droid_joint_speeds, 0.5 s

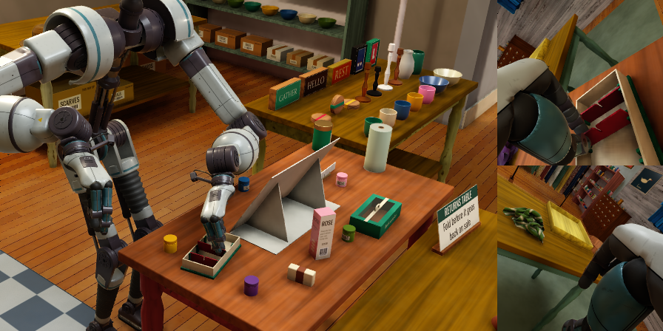R joints -12 77 32 121 34 -62 54, 614 -608 253, 27 -21 -94, 88 -35 33, 30, tips 21 23 153, 22 93 155, 8 54 93. L joints 64 10 -63 93 29 -57 -2, 696 -251 49, 34 -5 -94, -39 90 -19, 0, tips 21 -49 152, 25 -67 155, 9 -55 79. Torso joints 509. Base. Camera 1599 -1420 1039, -52 73 -44, 80 60 6

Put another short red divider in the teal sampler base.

[0.00, 0.00, 0.00, 0.00, 0.00, 0.00, 0.00, 0.75, 0.000, 0.000, 0.000, 0.000, 0.000, 0.000, 0.000, 0.000, 0.000, -0.03, 0.00, -0.02, -0.01, -0.06, 0.05, 0.00, 1.00, 0.000, 0.000, 0.000, 0.000, 0.000, 0.000, 0.000, 0.000, 0.000, 0.000, 0.000, 0.000, 0.000]
